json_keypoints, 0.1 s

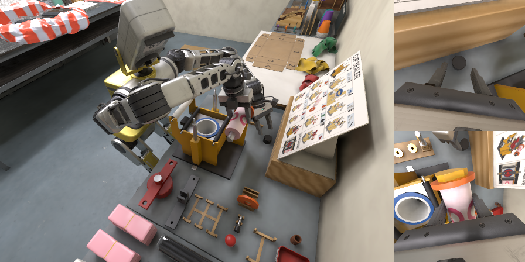R 452 22 236, 28 0 -96, 96 0 28, 57. L 548 181 61, 51 -29 -81, -50 -87 1, 56. Base. Camera 565 -501 749, -34 58 -74, 89 46 -5
{"right": {"points": [418.4, 21.9, 351.5, 414.6, 22.0, 225.4, 488.9, 22.1, 247.0]}, "left": {"points": [486.9, 216.6, 158.1, 528.9, 148.4, 61.1, 566.5, 214.2, 60.7]}, "base": [0.0, 0.0, 0.000]}

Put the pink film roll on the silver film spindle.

{"right": {"points": [418.4, 24.1, 351.5, 405.6, 24.2, 222.8, 498.1, 24.4, 249.6]}, "left": {"points": [486.9, 217.1, 157.9, 528.9, 148.8, 60.9, 566.5, 214.6, 60.5]}, "base": [0.1, 0.1, 0.001]}
